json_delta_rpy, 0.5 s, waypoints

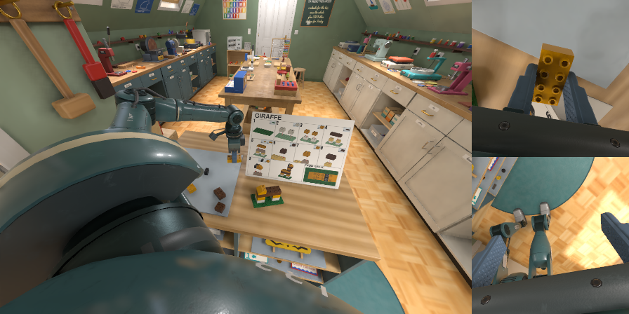R 379 -263 316, 0 0 -100, 0 -100 0, 110. L 419 483 102, 2 0 -100, 61 80 1, 30. Base. Head 50 41. Camera 83 65 576, 48 58 -66, 77 -64 0

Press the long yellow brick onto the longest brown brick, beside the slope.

{"right": {"position": {"x": 0.2, "y": -0.1, "z": -0.1}}, "left": {"position": {"x": 23.0, "y": -188.4, "z": 23.1}, "rotation": {"roll": 0.3, "pitch": 0.5, "yaw": 6.4}, "grip": 0.00}, "base": {"forward": 0.1, "left": 0.0, "turn_left": 0.0}, "head": {"pan": -0.2, "tilt": 0.0}}
